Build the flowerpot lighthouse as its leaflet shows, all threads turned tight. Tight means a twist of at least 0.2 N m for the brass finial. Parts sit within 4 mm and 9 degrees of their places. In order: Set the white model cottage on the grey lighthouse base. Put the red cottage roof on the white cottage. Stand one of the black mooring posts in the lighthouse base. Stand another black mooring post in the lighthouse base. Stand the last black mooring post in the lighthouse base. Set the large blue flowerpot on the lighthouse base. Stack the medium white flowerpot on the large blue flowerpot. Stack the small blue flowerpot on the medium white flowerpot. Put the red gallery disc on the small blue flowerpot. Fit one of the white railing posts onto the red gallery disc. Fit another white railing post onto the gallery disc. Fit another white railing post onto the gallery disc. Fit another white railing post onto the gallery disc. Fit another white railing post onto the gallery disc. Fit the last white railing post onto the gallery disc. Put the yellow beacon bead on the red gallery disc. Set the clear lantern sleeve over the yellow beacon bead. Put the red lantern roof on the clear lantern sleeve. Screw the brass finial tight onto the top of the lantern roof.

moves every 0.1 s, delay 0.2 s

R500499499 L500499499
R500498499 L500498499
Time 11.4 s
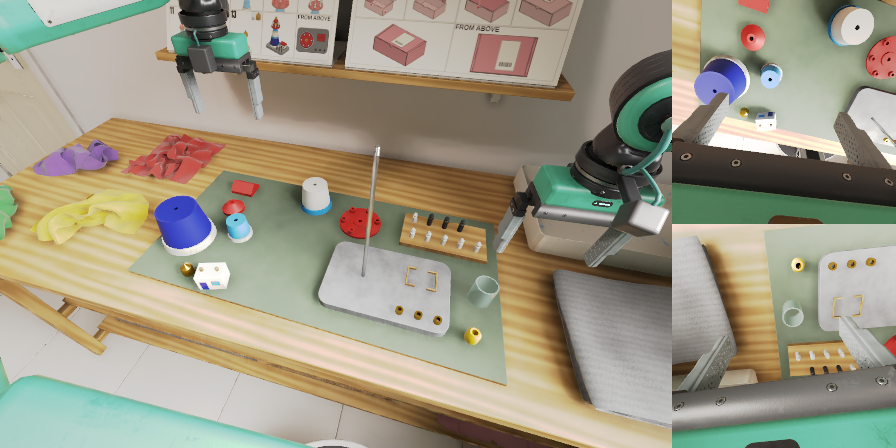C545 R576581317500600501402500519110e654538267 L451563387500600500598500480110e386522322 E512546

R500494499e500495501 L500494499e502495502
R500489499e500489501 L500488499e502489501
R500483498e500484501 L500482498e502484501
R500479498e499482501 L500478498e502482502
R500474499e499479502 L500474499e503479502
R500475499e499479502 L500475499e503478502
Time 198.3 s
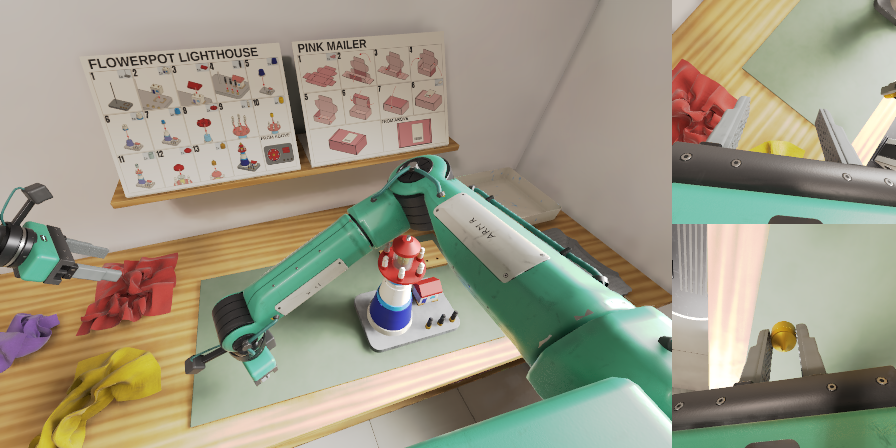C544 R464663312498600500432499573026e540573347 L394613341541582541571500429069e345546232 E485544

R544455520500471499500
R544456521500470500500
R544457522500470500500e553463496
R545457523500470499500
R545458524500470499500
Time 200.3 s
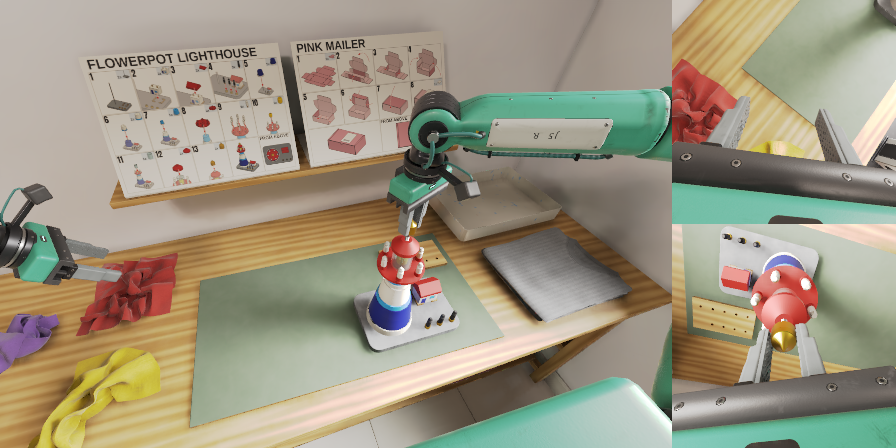C544 R539602355500600500424500435026e627536325 L393613341541582541571500429069e344546231 E485544

R501500499
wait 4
R500499498
hold
hold
hold
R500500499
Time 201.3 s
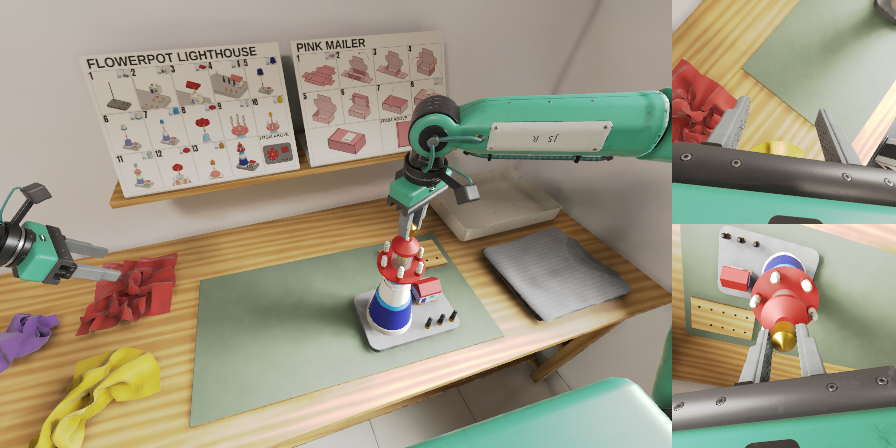C544 R539602355499600501424500435026e627536325 L393612341541582541571500429069e344546231 E485544

R500502499
R500504499
R501505499
R501505499
R501505499
hold
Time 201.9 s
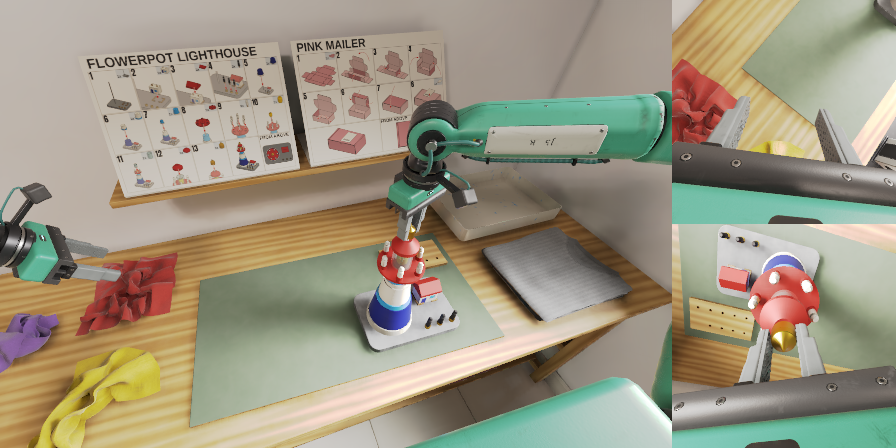C544 R539605355499600501424500435026e626536325 L393612341541582541571500429069e344546231 E485544

hold
R501500499
hold
R501500499500502500500
R501500499500518500500
R501500499500540501500e497497501
R501500499500553501500
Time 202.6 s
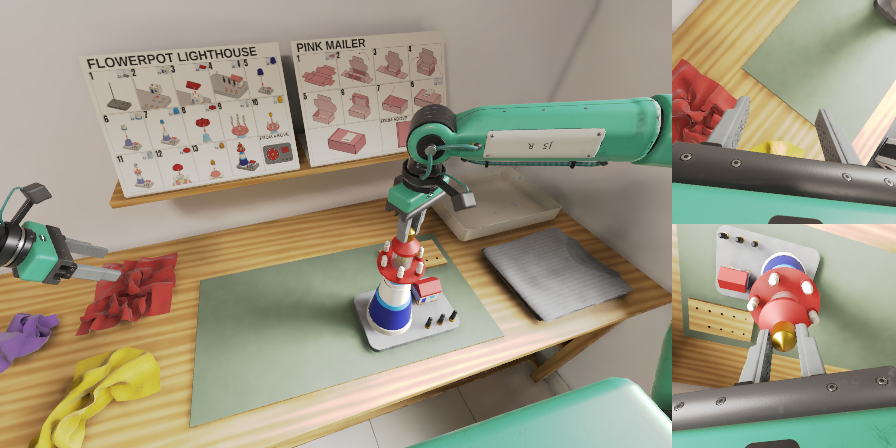C544 R539606355499600501423500436025e626537326 L393612341541582541571500429069e344546231 E485544

R500500499500556500500
R500500499500556500500e498496501
R500500499500556501500
R500500499500556501500
R500500499500556501500e497497501
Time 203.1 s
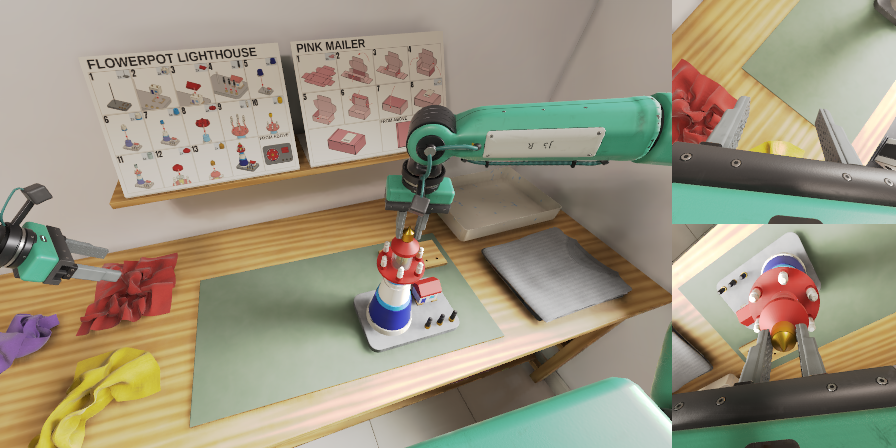C544 R539606355499600501402499518026e626536326 L393612341541582541571500429069e344546232 E485544

R500500499500556501500
R500500499500556501500
R499500499500556501500e497497501
R499500500501556500500
R499500500501556500500e497494501
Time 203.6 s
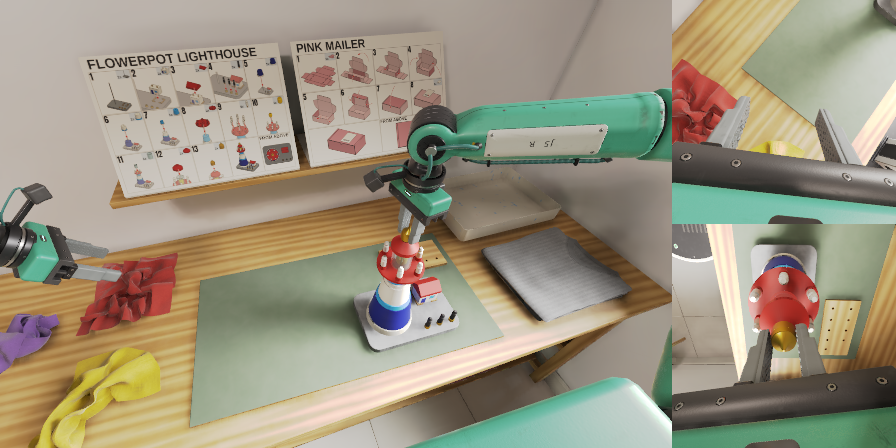C543 R539606355499600500463499593026e626534325 L393612341541582541571500429069e344546232 E485544

R499500500500557501500
R499499500500556501500e498495500
R500499500501556501500
R500499501501556500500
R500499501500556500500e497494501
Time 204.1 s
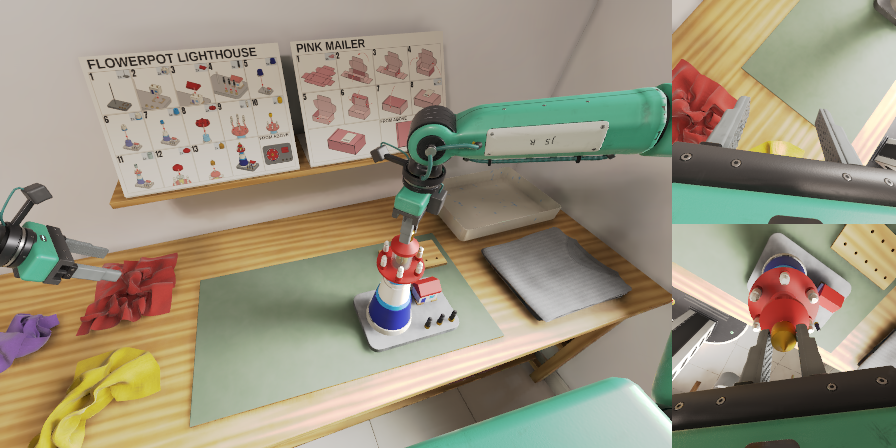C543 R539606355499600501568500574026e625531325 L393612341541582541571500429069e344546232 E485544

R500499501500556501500
R500499501501556500500
R500499501501557500500e496494501
R500499501501557501500
R501499501501556501500e496493500
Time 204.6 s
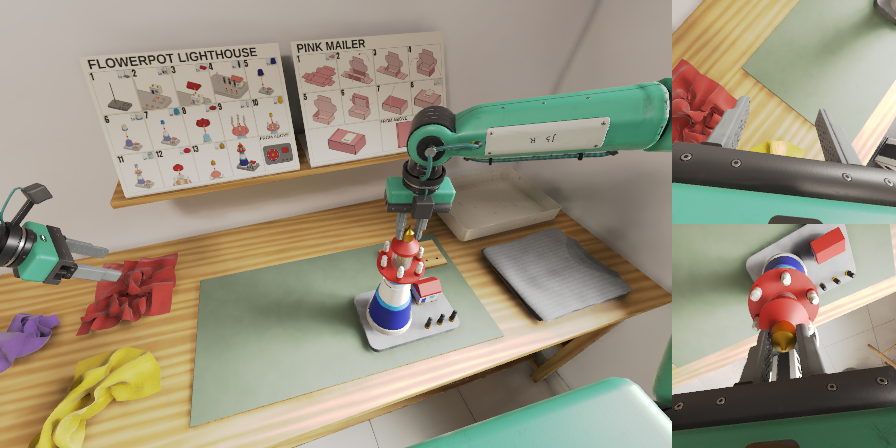C543 R539606355499600501598501481026e624529325 L393612341541582541571500429069e344546232 E485544

R501499501500556500500
R501499501500556500500
R501499501501555500500e497494500
R501499500501538500500
R501499500501517500500
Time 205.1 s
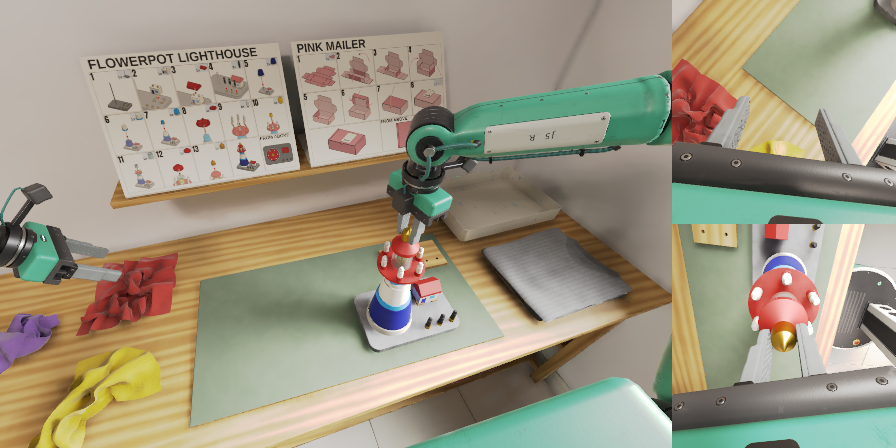C543 R538606355499600500536501407026e623526325 L393612341541582541571500429069e344546232 E485544

hold
hold
R501499500500499500511
hold
hold
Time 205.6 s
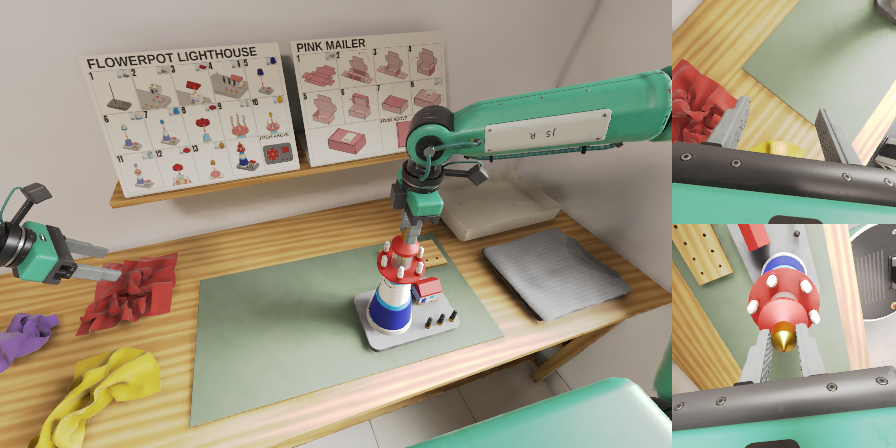C544 R538606355500600501512501401025e623525324 L393612341541582541571500429069e344546232 E485544

R501500499501500500500
R501500499501499500500
R501499499500482500500
R501499499500460500500e500504502
R501500499500448500500
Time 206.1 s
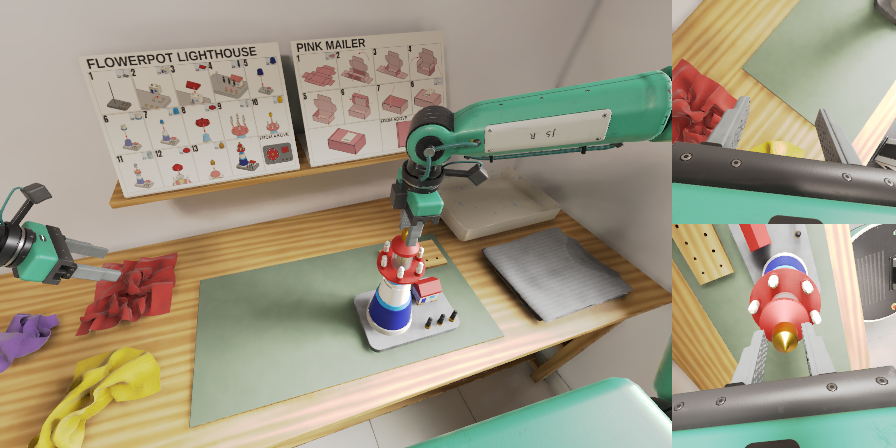C544 R538606355500600501513501401036e623525324 L393612341541582541571500429069e344546231 E485544

R501499499500445500500
R501499499500445500500e501504501
R500499499501444500500
R500499499501444500500
R501500498500445500500e500505502
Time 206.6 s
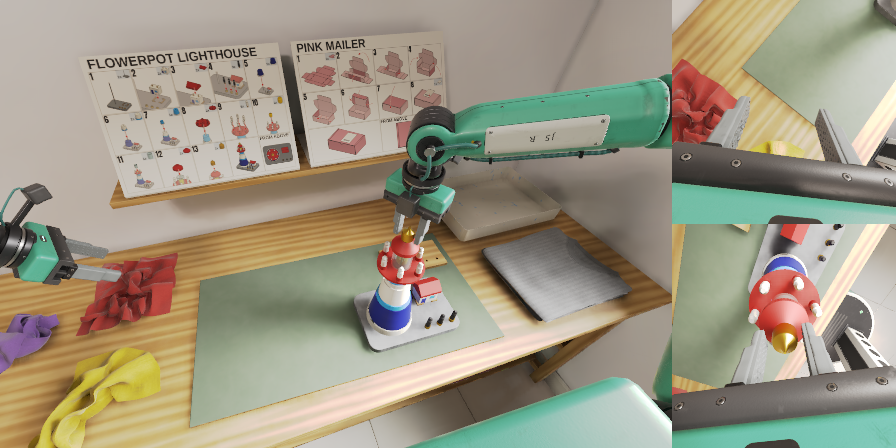C544 R539606355499600501584501445037e624528325 L393612341541582541571500429069e344546231 E485544

R501500499500445500500
R501499499500444500500
R501499499500444500500e499506502
R500499499501444500500
R500499499501445500500e498503502
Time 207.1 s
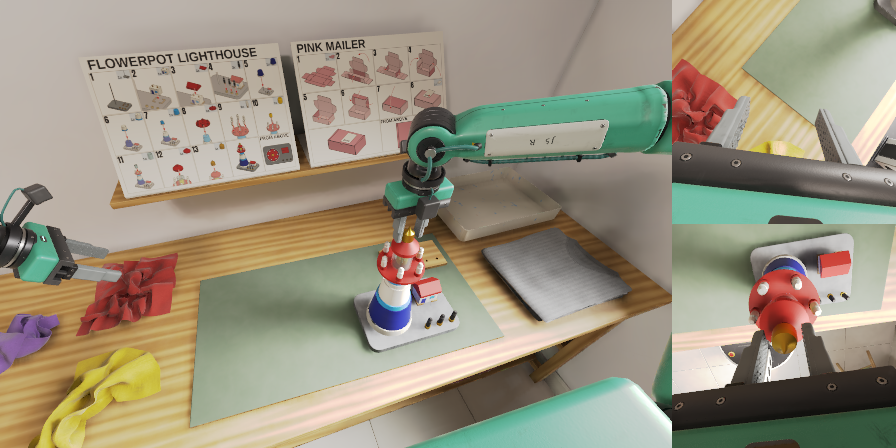C544 R539607355499600501591501542037e625531325 L393613341541582541571500429069e344546231 E485544

R501500499500445500500
R501499499500445500500
R501499499500445500500e498503502
R501500499500444500500
R500499499501444500500
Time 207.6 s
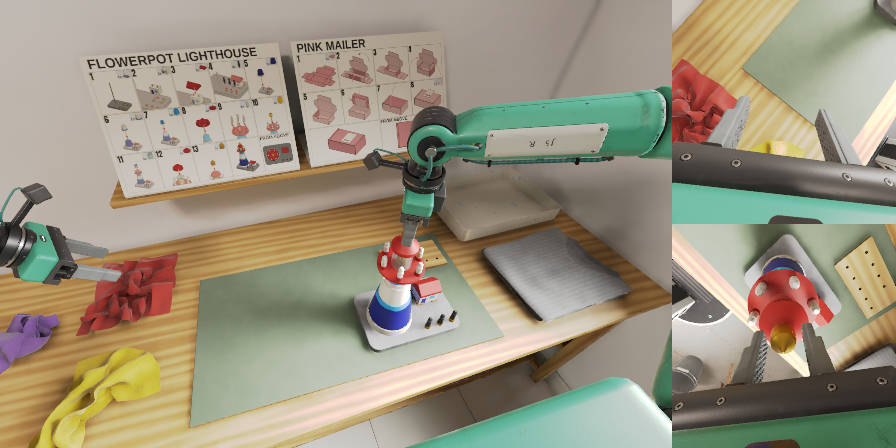C544 R539606355499600501514499599037e626534325 L393612341541582541571500429069e344546231 E485544

R500500498501444500500e498503502
R501499499500444499500
R501499499500445499500
R501499499500445500500e499505502
R501500499500445500500
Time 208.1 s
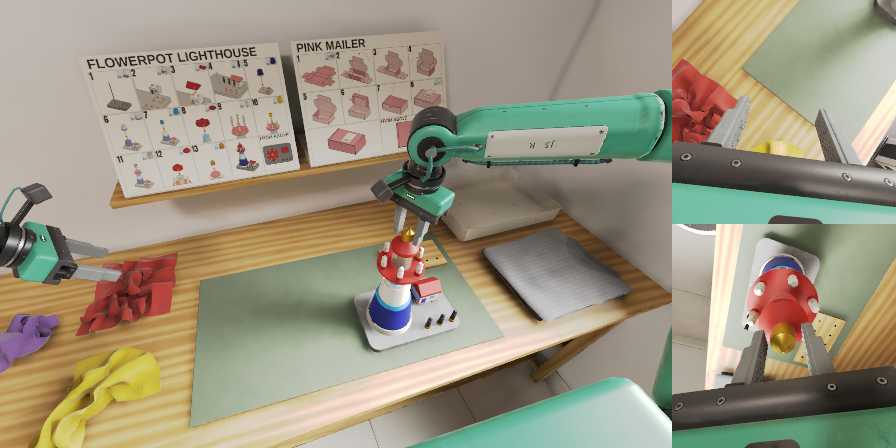C544 R539606355499600501423499564037e626535325 L393612341541582541571500429069e344546231 E485544

R501499499500445500500e500502501
R500499499500444500500
R500499499501446500500e498502502
R501500499501463500500
R501500499500484500500
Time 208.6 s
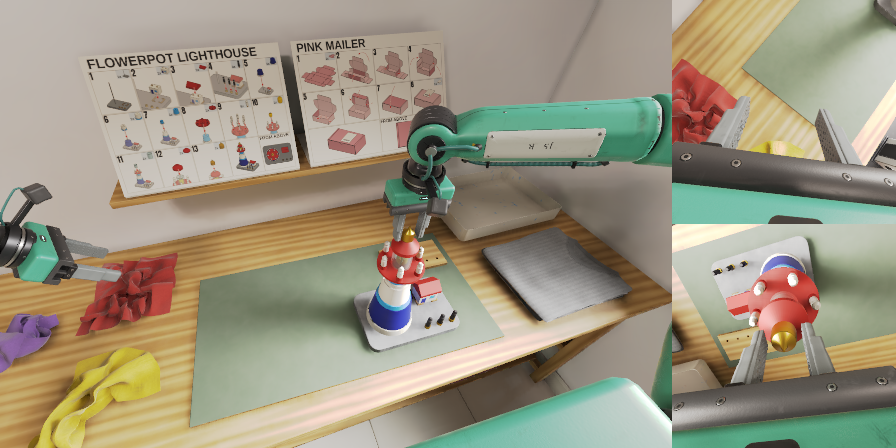C544 R538606355499600500405499469037e626537326 L393612341541582541571500429069e344546231 E485544

hold
R501499499500500500464
hold
hold
hold
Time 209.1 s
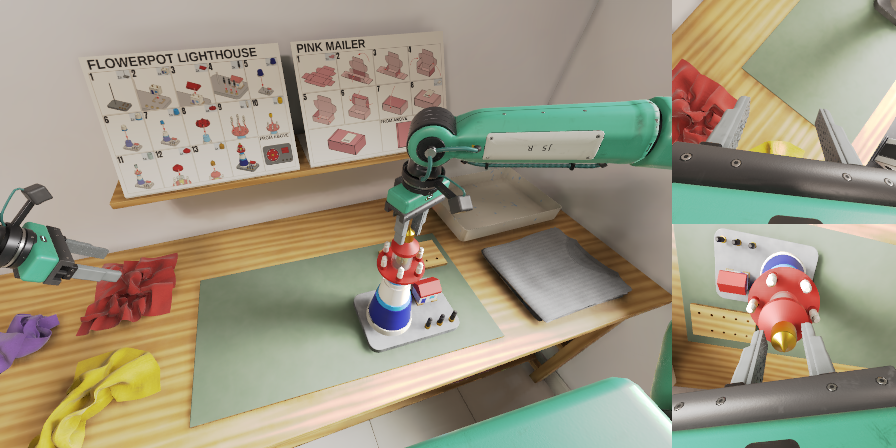C544 R539607355499600501420499440026e627538326 L393613341541582541571500429069e344546231 E485544

R501499499500501500500
R501499499500518500500
R501499499500540500500e498498501
R501499499500552500500
R501499499500555500500e497495501
R500499499500555500500
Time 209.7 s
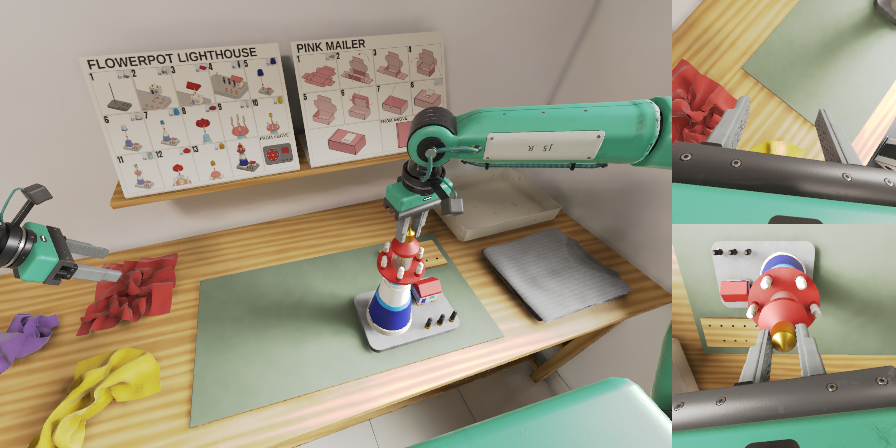C544 R539607355499600501407499464025e627537326 L393613341541582541571500429069e344546231 E485544

R500499499500556500500
R500499499500555501500e499496500
R500499499500555501500
R500499499500556501500
R499499499500556501500e497496501
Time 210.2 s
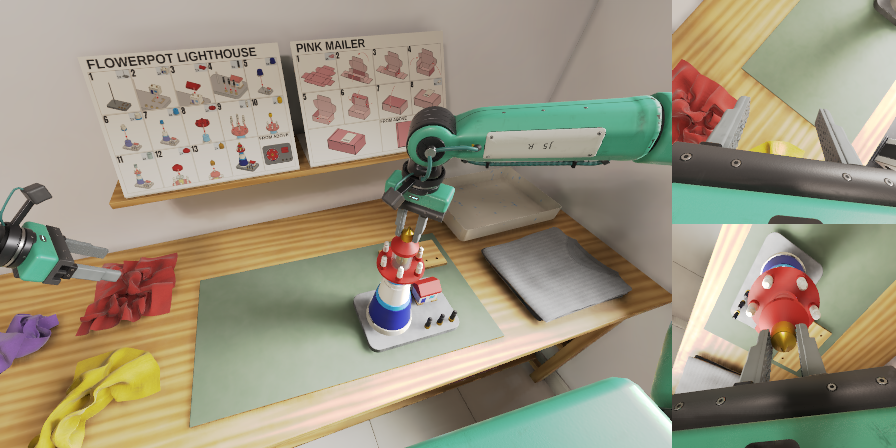C544 R539607355499600501419499559025e626535325 L393612341541582541571500429069e344546231 E485544

R499499499500556501500
R499499499500556501500
R499499500500556501500e496495501
R499499500500555501500
R499499500500555500500
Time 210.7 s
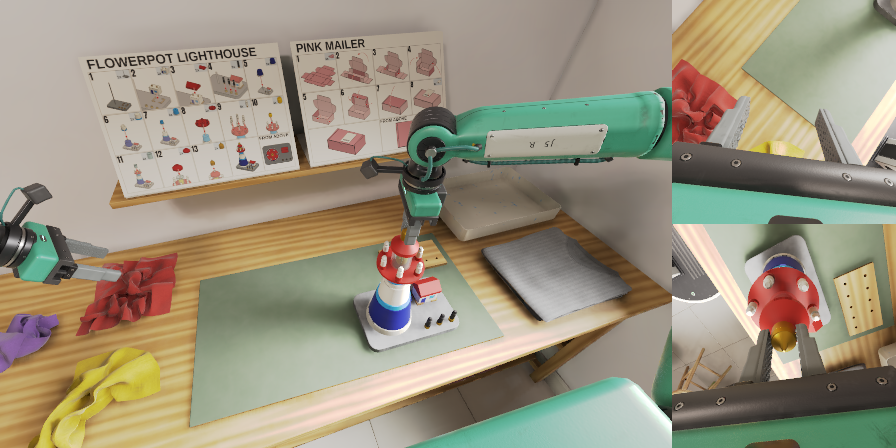C543 R539607355499600501507499600025e626534325 L393612341541582541571500429069e344546232 E485544

R499499500500555500500e497495501
R499499501501556501500
R500499501501556501500
R500499501501556501500e496495501
R500499501500556500500
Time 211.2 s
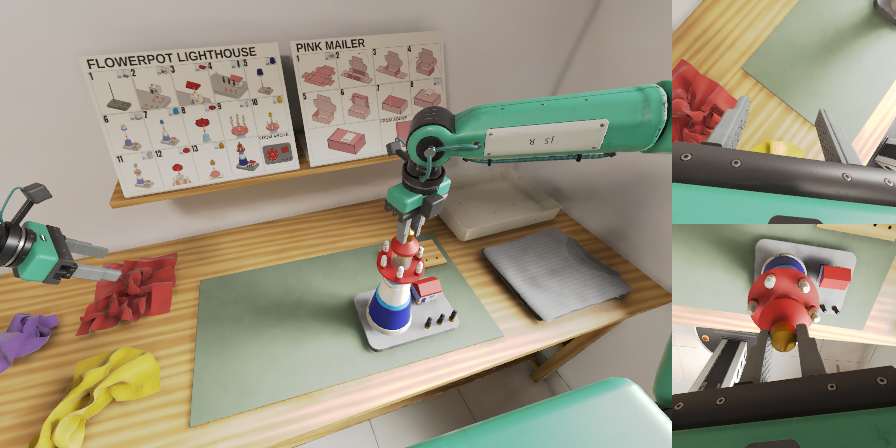C543 R539606355499600501592500539025e625531325 L393612341541582541571500429069e344546232 E485544

R500499501500556501500
R500499501501555501500e497494500
R501499501501556500500
R501499501500556500500
R501499501500556500500e498494500
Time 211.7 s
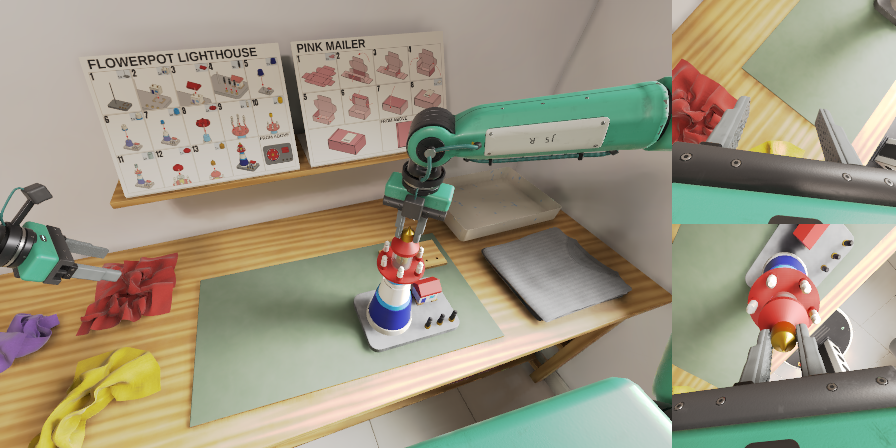C543 R538607355499600501587501452026e624529325 L393612341541582541571500429069e344546232 E485544

R501499501501554500500
R501499500501537500500
R502499500500516500500
hold
hold
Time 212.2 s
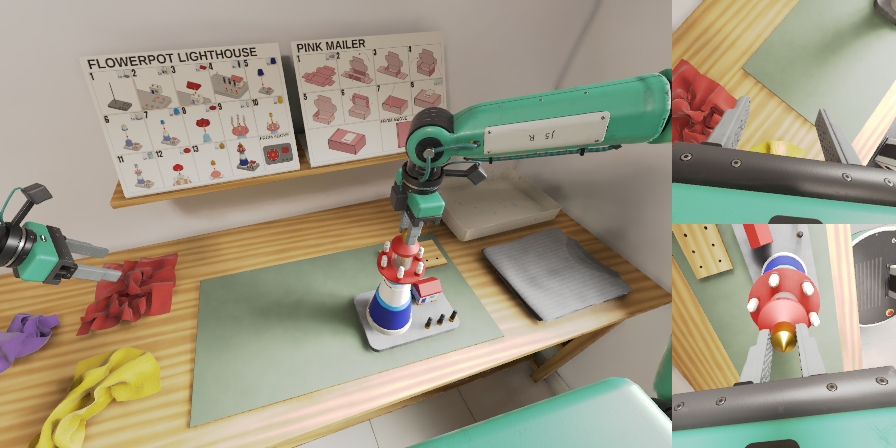C543 R538607355499600501515501401025e623526325 L393612341541582541571500429069e344546232 E485544

R502499500501499500511
hold
R501499499500498500500
R500499499500482500500
R500499499500461500500e499502502
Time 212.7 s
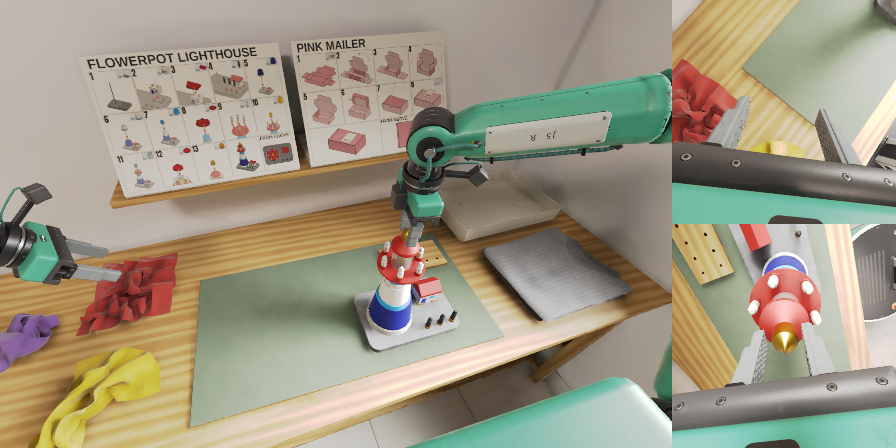C544 R539607355499600501512501401036e623526324 L393612341541582541571500429069e344546231 E485544

R501499499500448500500
R501499499500445500500
R501500499500444500500e500505502
R501500499501444500500
R500499499501444500500
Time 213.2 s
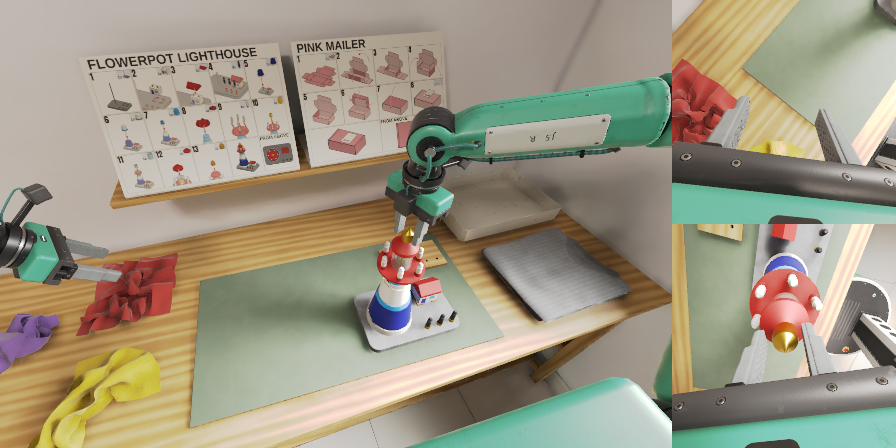C544 R539607355499600501578501437036e624529325 L393613341541582541571500429069e344546231 E485544

R500499498500445500500e500505502
R501499499500445499500
R501500499501444500500
R501500499500444500500e500504501
R501499499500445500500
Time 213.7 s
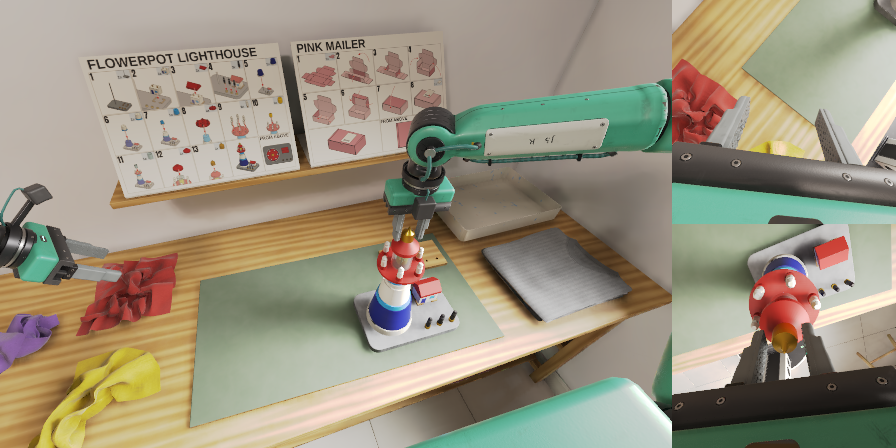C544 R539607355499600501597501523036e625531325 L393613341541582541571500429069e344546231 E485544

R500499499500445500500
R500500499500445500500e500504502
R501499499501444500500
R501499499501444500500
R501500498500444500500e499504502
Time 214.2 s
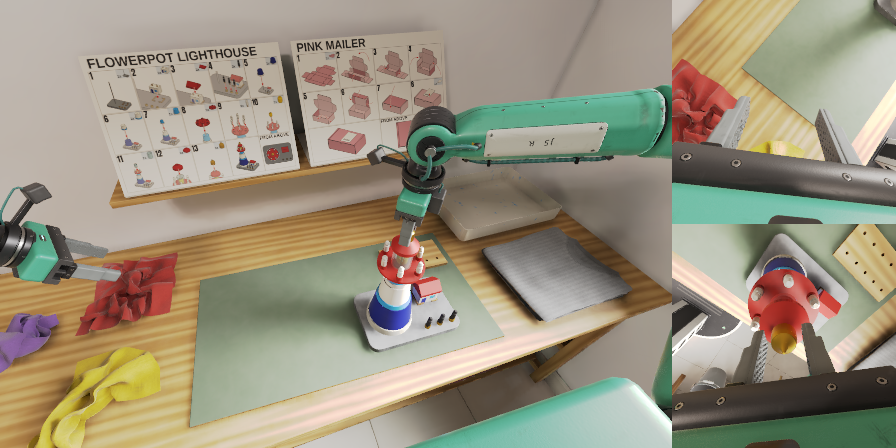C544 R538607355499600501524500597036e626533325 L393612341541582541571500429069e344546231 E485544

R500499499500445500500
R500499499500445500500e498501502
R501499499500445500500
R501499499500445500500
R501500499501444500500e500503501
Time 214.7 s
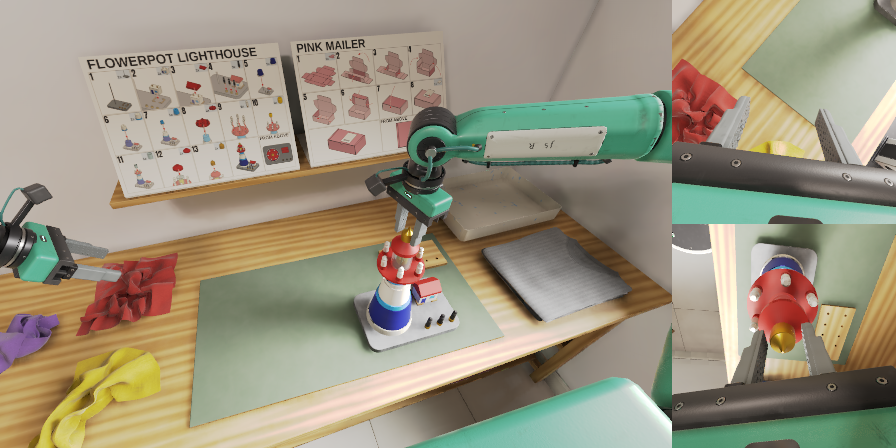C544 R538607355499600501438499578036e626535325 L393613341541582541571500429069e344546231 E485544

R501500499501444500500
R501499499501444499500
R501499499500444499500e497503503
R500499499500446499500
R500499499500463500500
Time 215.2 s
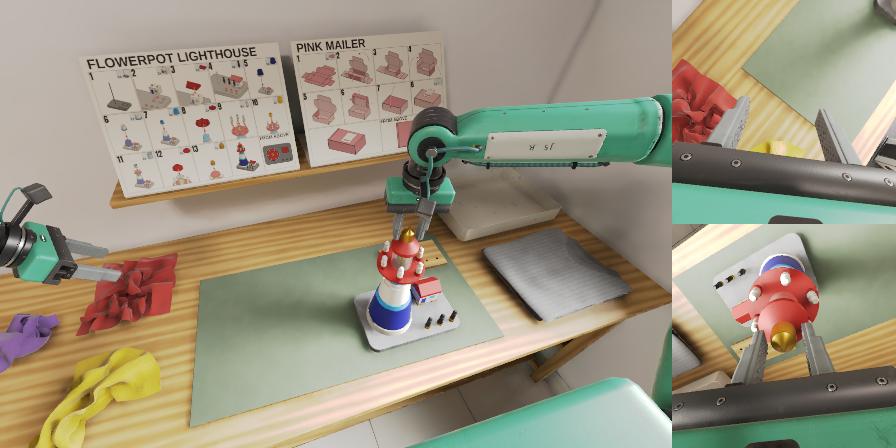C544 R539607355499600501402499479036e626537326 L393612341541582541571500429069e344546231 E485544

R501500498500484500500
hold
R501499499500500500464
hold
hold
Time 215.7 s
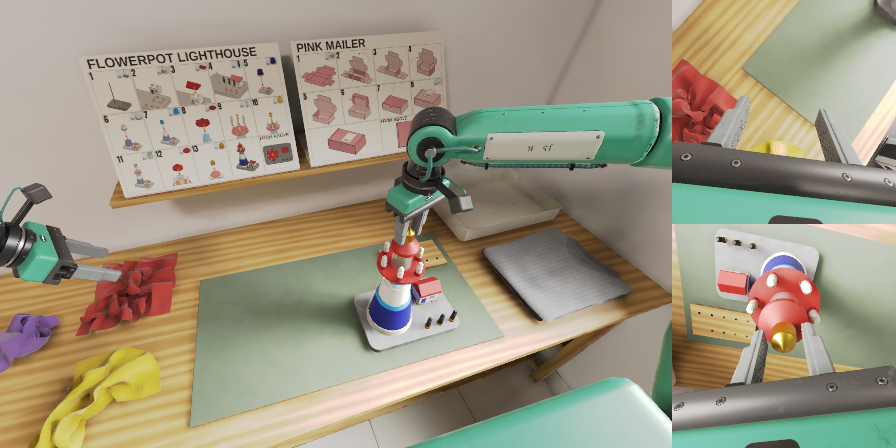C544 R539607355499600501420500439036e627538326 L393612341541582541571500429069e344546231 E485544

hold
R501499499500502500500
R501499499500518500500
R501499499500539500500e498496501
R500499499500552500500
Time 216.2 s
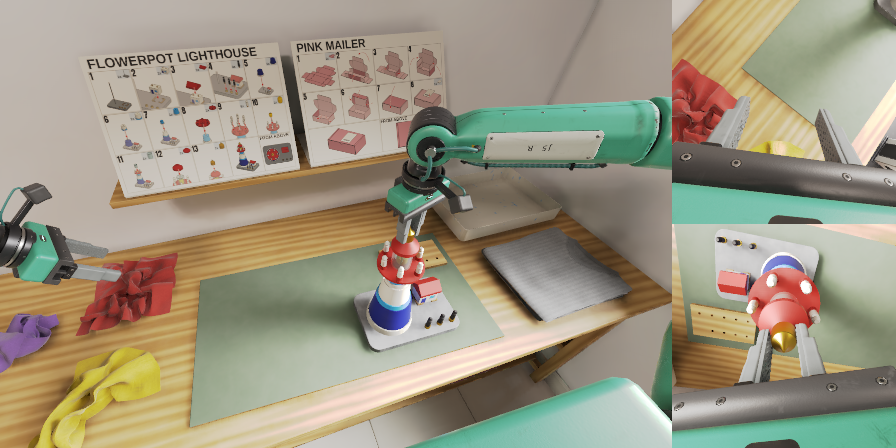C544 R539607355499600501420500440025e626538326 L393612341541582541571500429069e344546231 E485544

R500499499500556500500e498495501
R500499499500556501500
R500499499500556501500e498496500
R500499499500555501500
R500499499500555501500
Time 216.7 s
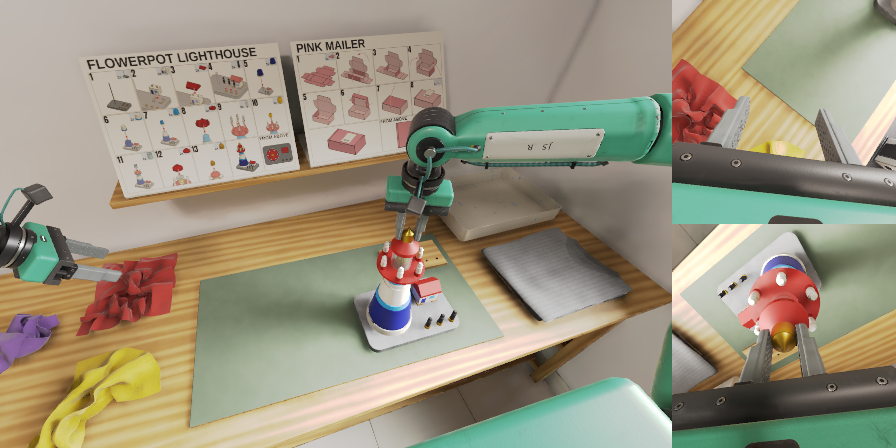C544 R539607355499600501405499532025e626536326 L393613341541582541571500429069e344546231 E485544

R500499499500555501500e497497501
R500499499500556500500
R500499499500556500500e497495501
R500499500500556500500
R500499500500555501500e498495500
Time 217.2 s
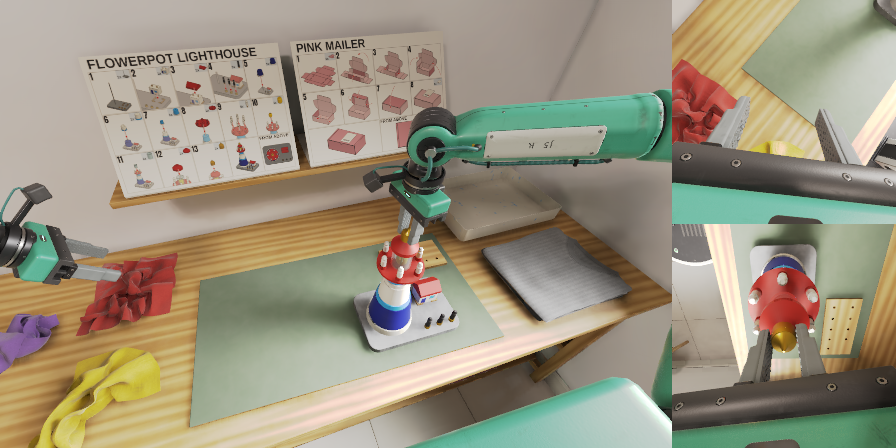C543 R539607355499600501476499597025e626534325 L393612341541582541571500429069e344546232 E485544

R500499500501556501500
R500499500501556500500
R500499500500556500500e497495501
R500499500500555500500
R500499500500556500500
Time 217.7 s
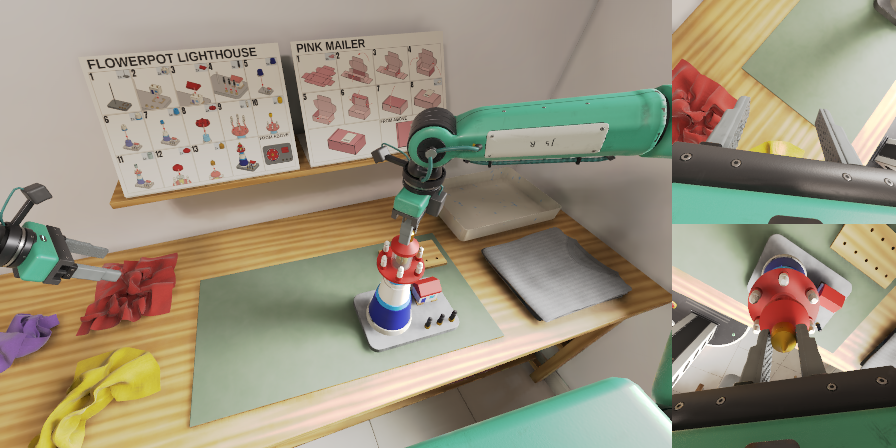C543 R539607355499600501562500579025e625532325 L393612341541582541571500429069e344546232 E485544

R500499500500556500500e497495501
R500499500501556500500
R500499500501555500500e496493501
R501499500500555501500
R501499500500556501500
